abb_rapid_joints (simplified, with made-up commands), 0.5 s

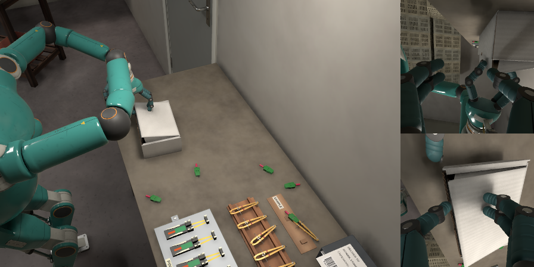R joints 121 29 -75 85 84 -92 89, 523 64 102, 21 -3 -98, 97 -11 21, 48, tips 0 -33 145, 12 32 146, -12 32 146. L joints 71 82 -60 100 -13 57 -11, 462 149 94, -11 -96 -25, 99 -11 1, 65, tips 0 39 146, 12 -43 147, -12 -43 147. Torso joints 384. Base. Camera 403 -938 986, 24 65 -72, 94 -35 -1
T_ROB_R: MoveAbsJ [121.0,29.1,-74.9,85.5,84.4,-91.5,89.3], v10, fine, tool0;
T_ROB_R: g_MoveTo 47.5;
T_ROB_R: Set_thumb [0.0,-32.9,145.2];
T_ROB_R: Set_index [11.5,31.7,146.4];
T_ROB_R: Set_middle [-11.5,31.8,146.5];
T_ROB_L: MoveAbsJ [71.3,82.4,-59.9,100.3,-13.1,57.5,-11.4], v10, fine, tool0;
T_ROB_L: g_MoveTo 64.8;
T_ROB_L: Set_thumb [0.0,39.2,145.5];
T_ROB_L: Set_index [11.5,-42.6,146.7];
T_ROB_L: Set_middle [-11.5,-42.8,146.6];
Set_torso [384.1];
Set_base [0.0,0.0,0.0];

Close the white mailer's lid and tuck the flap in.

T_ROB_R: MoveAbsJ [117.7,27.3,-73.4,79.1,89.6,-92.3,83.7], v60, fine, tool0;
T_ROB_R: g_MoveTo 49.5;
T_ROB_R: Set_thumb [0.0,-33.9,145.2];
T_ROB_R: Set_index [11.5,32.7,146.4];
T_ROB_R: Set_middle [-11.5,32.8,146.5];
T_ROB_L: MoveAbsJ [71.2,83.0,-59.5,99.4,-12.7,59.0,-11.5], v20, fine, tool0;
T_ROB_L: g_MoveTo 69.7;
T_ROB_L: Set_thumb [0.0,44.2,145.5];
T_ROB_L: Set_middle [-11.5,-42.6,146.7];
